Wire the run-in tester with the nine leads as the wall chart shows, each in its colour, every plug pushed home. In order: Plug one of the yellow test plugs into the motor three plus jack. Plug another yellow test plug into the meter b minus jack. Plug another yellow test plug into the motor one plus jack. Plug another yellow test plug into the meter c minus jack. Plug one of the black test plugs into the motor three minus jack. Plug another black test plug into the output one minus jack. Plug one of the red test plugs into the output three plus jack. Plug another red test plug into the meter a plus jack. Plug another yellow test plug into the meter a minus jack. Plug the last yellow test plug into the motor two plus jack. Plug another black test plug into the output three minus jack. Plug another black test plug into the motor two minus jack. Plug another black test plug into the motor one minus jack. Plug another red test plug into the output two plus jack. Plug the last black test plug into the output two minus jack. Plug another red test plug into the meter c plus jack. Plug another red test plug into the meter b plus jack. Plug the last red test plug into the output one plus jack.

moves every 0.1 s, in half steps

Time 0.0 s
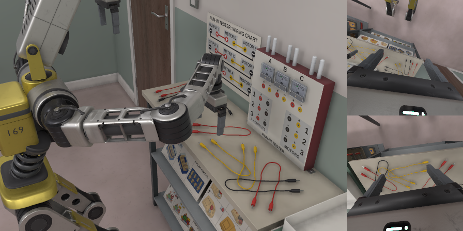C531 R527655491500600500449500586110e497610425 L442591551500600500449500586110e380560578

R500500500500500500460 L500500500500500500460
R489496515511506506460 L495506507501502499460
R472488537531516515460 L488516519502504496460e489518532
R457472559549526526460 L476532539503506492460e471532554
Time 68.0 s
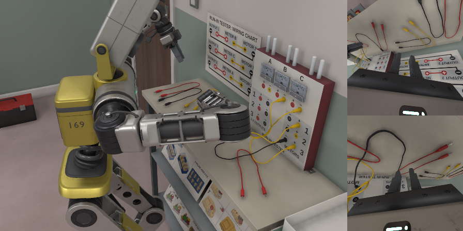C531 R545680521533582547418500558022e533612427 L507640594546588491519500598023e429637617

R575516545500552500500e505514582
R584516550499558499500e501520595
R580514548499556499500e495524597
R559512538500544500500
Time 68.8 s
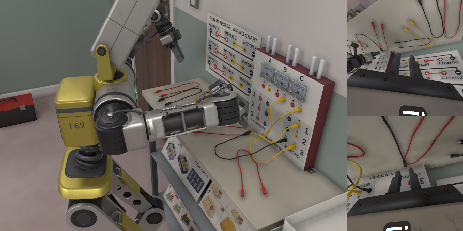C531 R567684535552582523460500592022e532619454 L507640594546588491519500598023e429637617

hold
hold
R506510503
R514520506500496500500
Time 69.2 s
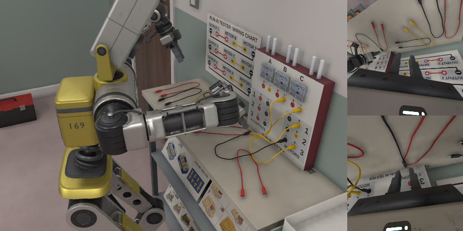C531 R568686536552582523460500592022e532619454 L507640594546588491519500598023e429637617

R519530509500494500500
R525536509500496500500
R521536511500496500500
R514530506
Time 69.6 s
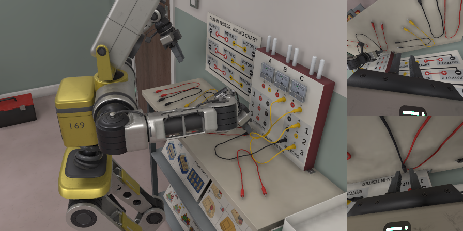C531 R572693538551582525456500590022e531625457 L507640594546588491519500598023e429637617

R507520502
R503514500
R500508500
hold
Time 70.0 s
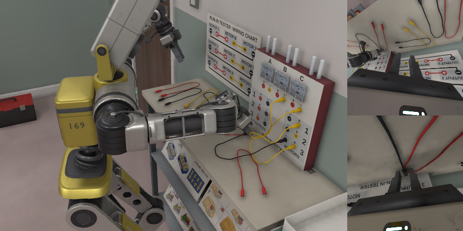C531 R573696538551582525456500590022e531627457 L507640594546588491519500598023e429637617

hold
R500500500500500500477
hold
hold
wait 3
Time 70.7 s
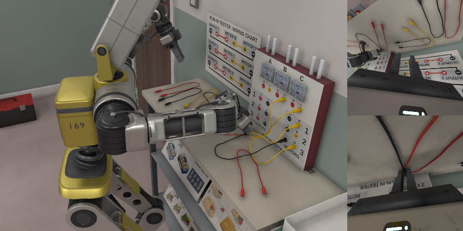C531 R573696538551582525456500590010e531627457 L507640594546588491519500598023e429637617

R497492500
R494482497e502482493
R490466493e506470489
R485450487e505460482
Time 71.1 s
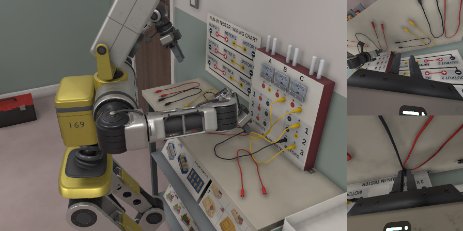C531 R572691537552582525456500590010e531624456 L507640594546588491519500598023e429637617

R485434478500502497500
R490416468502502496500
R494404464502502496500
R499404463502502496500e497442456
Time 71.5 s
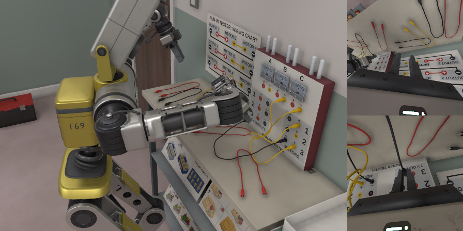C531 R569674531554580525457500590010e533613447 L507640594546588491519500598023e429637617

R507418472e494448467
R516436482501502499500e495468480
R530462497
R538486511
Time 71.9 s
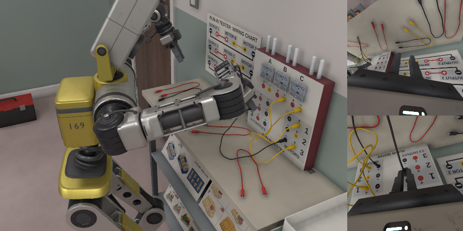C531 R573660527556579525459500591010e532605442 L507640594546588491519500598023e429637617

R538498517
R532498514
R524498511
R519500509
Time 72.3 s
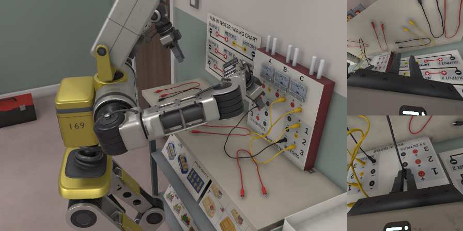C531 R580659530556579525459500591008e532608447 L507640594546588491519500598023e429637617

R514502506
R508500503
hold
hold
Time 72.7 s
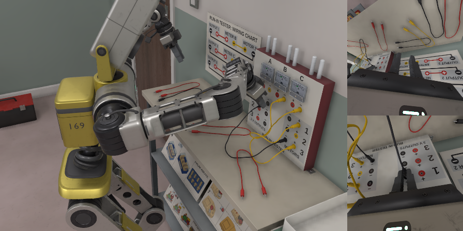C531 R581660531555580525459500591010e532608448 L507640594546588491519500598023e429637617

R515496505502500493500
R525496509503500492500
R528494510503500492500
R528494510
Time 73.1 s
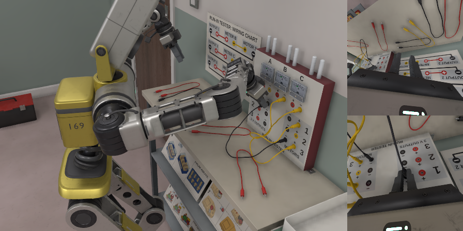C531 R583660531556579525459501591010e531609449 L507639594546588491519500598023e429637617

R528494510506500492500
hold
R527494508505500490500
hold
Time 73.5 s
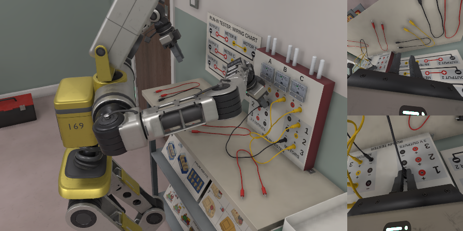C531 R583660531556579525459500591010e532609449 L507639594546588491519500598023e429637617

hold
R528494510503500494500
R529496508503500497500
R528496507503500497500
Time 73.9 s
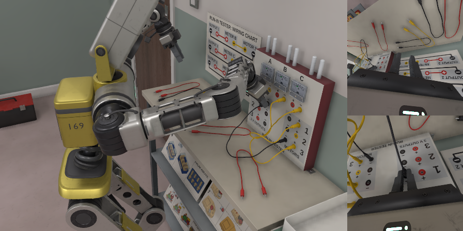C531 R583659532555580525459500591010e531610450 L507639594546588491519500598023e429637617

R522500504501500499500
hold
hold
hold
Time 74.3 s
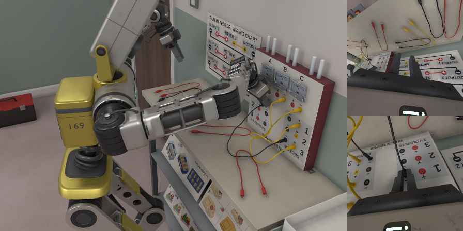C531 R584659532554581525458500591010e531610451 L507640594546588491519500598023e429637617

R515500502500500497513 L506502483500506500500
R513500502 L511504462500512500500
R507502502 L518504434499520499500
R502502496501500499500 L523504408499528499500
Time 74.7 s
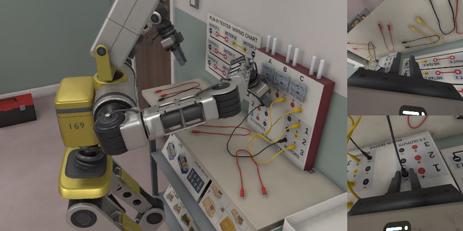C531 R584659533554581525458500591023e531610451 L510640583545588485531500595023e431634618

R493496493e500486492 L527504393499532499500
R481490491500500500500 L527504388497534497500
R467482487 L526504386497536497500
R454480480 L526504386497536497500
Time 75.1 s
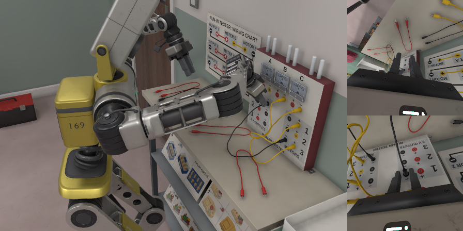C531 R579656530554581525458500591023e531607448 L516641559541587473554500584023e442620620

R450476464499498501500 L527504385497534497500e574418489
R447472448499496501500 L526504384497534497500e582414476
R453464426500492503500 L527504385497536497500e589422467
R463456409498486504500 L527506385497536497500e594434460
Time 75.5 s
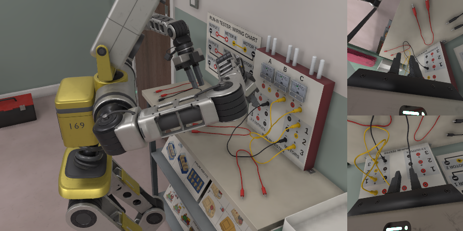C531 R569649516552581527454500589023e531601433 L522643533533586462574500567023e461602615

R473456397497484506500 L527510385496534496500e595444447
R480460393497482506500 L527516388496534498500e597458440
R494470388497480506500 L527522388496534498500e599474433
R509484386497478506500 L527530388494534497500e596488427
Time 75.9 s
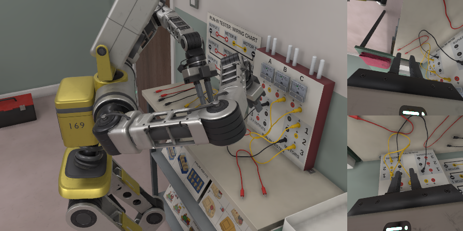C531 R566642492545583533442500581023e525599408 L528647509523585453589501546023e483592602

R519494382496478504500 L527534391497534497500e594502422
R524500382496478504500 L527532391497534497500e590514414
R527502382496476504500 L527532391496534498500e581524414
R530504382496476504500 L527534391496534498500e574534409
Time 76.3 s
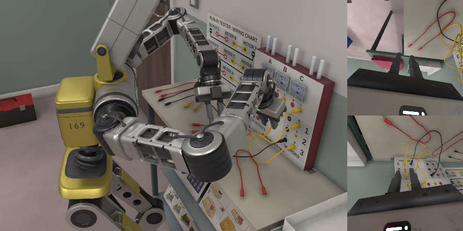C531 R572641466536585537428500570023e515606388 L534655485511584447598501521023e503594584

R529502384496478504500 L527534391496532498500e567544408
R526502384496478504500 L528532389496532498500e559552402
R526502386494478503500 L528534392496532498500e549558397
R524504396494478503500 L528538398496532498500e538564400
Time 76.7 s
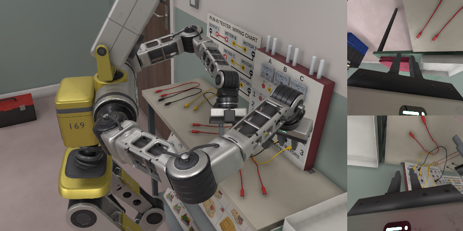C531 R578642441527587540418500557023e507611379 L540663461497583444600501496023e516605562

R519502423496484501500 L533548421496526498500e526566413
R513500452497490500500 L539564448497518500500
R505500479 L545576481499510499500
L545582505
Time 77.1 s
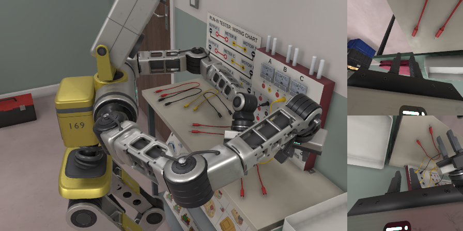C531 R580642432524588541414500551023e505612377 L549677452490582444599501484023e520620547

R500500500 L536568513
L524544511
L511520506
L504506502
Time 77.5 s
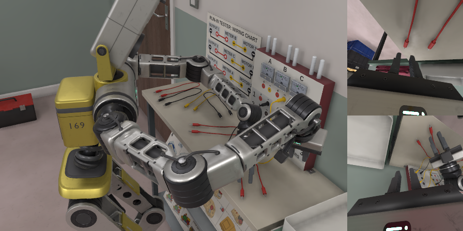C531 R580642432524588540414500551023e505612377 L553686454491582443599500484023e520628546

hold
hold
hold
L499510501e500498500
L497520500500502500500e499504499
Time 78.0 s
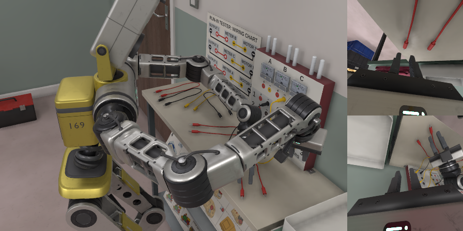C531 R580642432524588540414501551023e505612377 L553687454491582444599500484023e520628545

L496530498
L496538498500502500500
L497536500
L499528501
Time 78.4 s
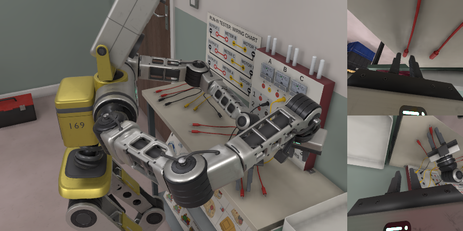C531 R580642432524588540414500551023e505612377 L552695454490582444599500483023e520633544

L500520500
L500514500
L500508500
L501504501500500500477
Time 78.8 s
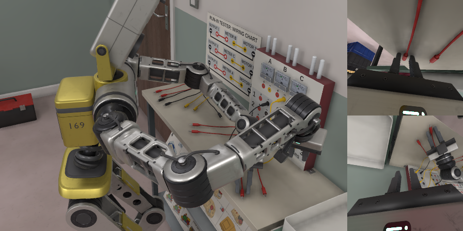C531 R580642432524588540414501551023e505612377 L552697454490582443599500483023e520634544

hold
hold
L500504500
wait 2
L500496500
L499484501
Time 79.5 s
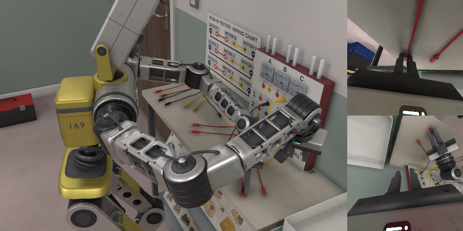C531 R580642432524588540414500551023e505612377 L552696454490582444599500483011e520634544

L489468502500494500500
R500498500 L473458506500484503500e506452527
Re500502500 L447458511501472504500e503426541
L426462514501462504500e496404539
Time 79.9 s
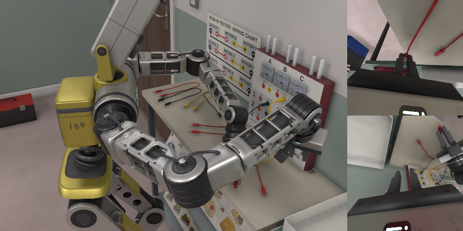C531 R580642432524588540414500551023e505613377 L543687455498582443600501499011e520624550

L427472516498462504500e489394518
L441482513498468507500e485404495
L451486512500472506500
L453488514500472506500e473412471
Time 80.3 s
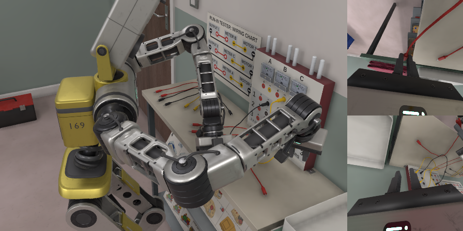C531 R580642432524588540414500551023e505613377 L531683458510582443597504523011e517601550

L461488523500468506500e478440491
L473490533500464506500e492484527
L484488539498462507500
L495488551497454506500
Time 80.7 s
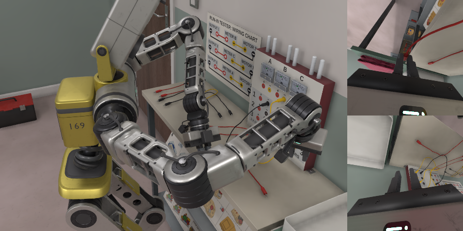C531 R580642432524588540414500551023e505613377 L525680466522582447587508549011e514595554

R500500500 L513490573497442506500
L528492589494434505500
L533492595493432507500
L532492596494432505500e482512563
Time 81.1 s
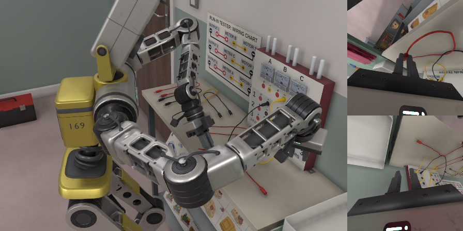C531 R580642432524588540414500551023e505613377 L531678486542581459553515584011e512601571

L532492596493432504500e478504553
L533492595493432504500
L532492596494430503500
L532492596493432501500
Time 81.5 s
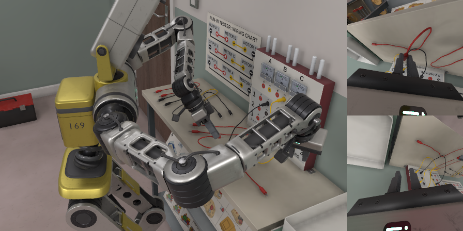C531 R580642432524588540414500551023e505613377 L537676507557580481503521598011e507602582

L533492595492432500500e479506536
L539498589494438500500e482504530
L552504580496452498500e483510526
L568514568497468500500e488516522
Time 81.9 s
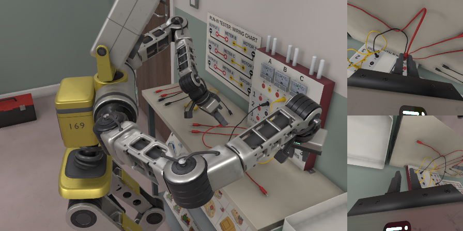C531 R580642432524588540414500551023e505613377 L547676526561579502464526590011e502604590

L584524556499484499500e494518517
L590526545e498518510
L583522537e501516504
L568514530e503512500
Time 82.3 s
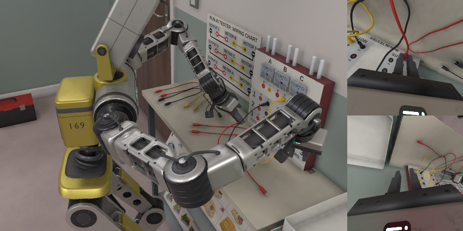C531 R580642432524588540414500551023e505613377 L566682536561579505460526588011e502608592

L554506523e504506496
L540500517
L528498510
L515500505
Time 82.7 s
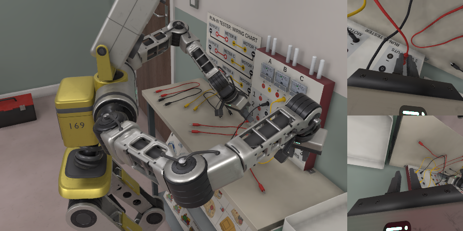C531 R580642432524588540414500551023e505613377 L574682540561579504460526588011e502609592

hold
hold
hold
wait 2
L507498502
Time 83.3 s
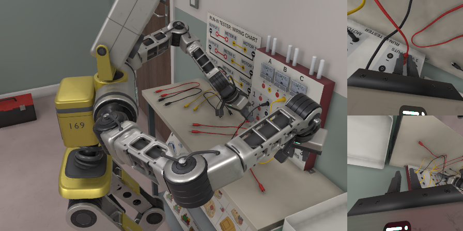C531 R580642432524588540414500551023e505613377 L574682540561579504460526588011e503609592

L514498506
L518498508
L515500508
L511500503
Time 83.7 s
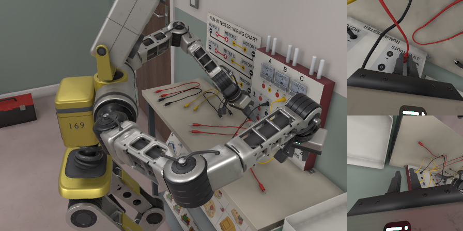C531 R580642432524588540414501551023e505613377 L577682541561579504460526588011e503610592

hold
hold
hold
L511500506500500497500
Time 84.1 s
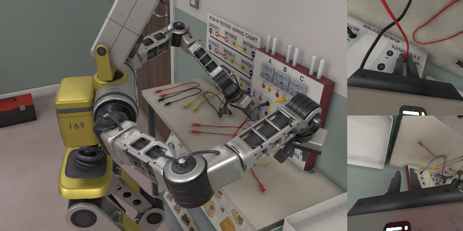C531 R580642432524588540414501551023e505613377 L577682542561579504460526588011e503610591

L521498511502498496500
L526498514503498494500
L528498515505498493500
L521498514
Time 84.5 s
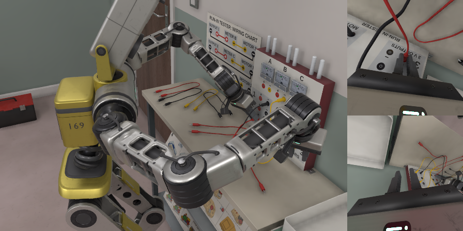C531 R580642432525588540414501551023e505613377 L579682542561579505460526588011e503610591

hold
hold
L519498512502498493513
L517498509502498496500
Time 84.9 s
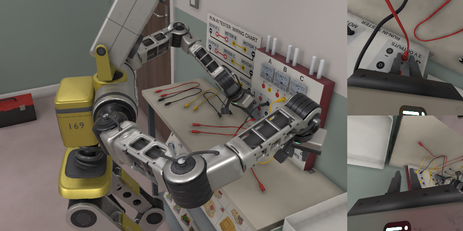C531 R580642432524588540414501551023e505613377 L580681543562578505461526588023e503610591

L506502503
L499502501500500500500
L489498497
L478492491499500501500e496488501
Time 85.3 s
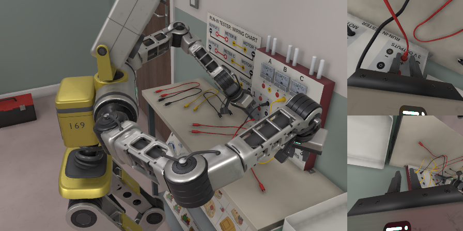C531 R580642432524588540414500551023e505613377 L578681542562579505460526588024e503610592

L464484487e490482507
L453480484501502501500e487482509
L444472475501506501500e485480511
L441460462501510501500e487470504
